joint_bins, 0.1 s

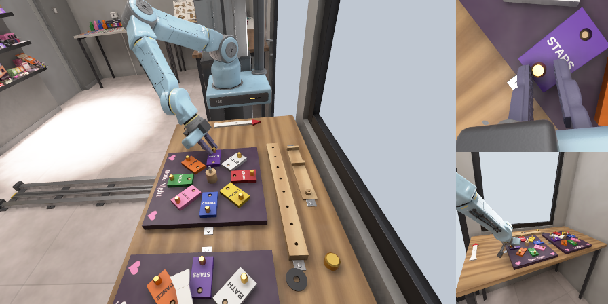R joints 52 60 48 109 -16 21 -80, 577 -56 28, 28 53 -80, 87 -49 -2, 21. Torso joints 511. Base. Camera 1169 35 471, -78 -6 -62, 1 99 -10

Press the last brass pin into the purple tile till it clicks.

128 128 128 128 128 128 128 96 128 128 128 128
